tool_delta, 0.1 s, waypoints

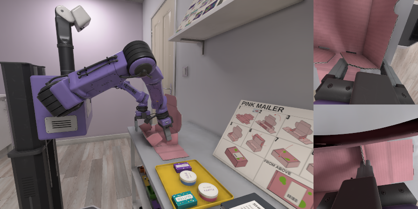R 65 316 786, 26 96 8, 31 0 -95, 2. L -92 329 980, 1 100 -4, -96 0 -28, 81. Base. Camera 362, 0 16 99, 100 0 0

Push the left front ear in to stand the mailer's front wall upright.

R499500507500498499498 L528489499500495500470 B500500500
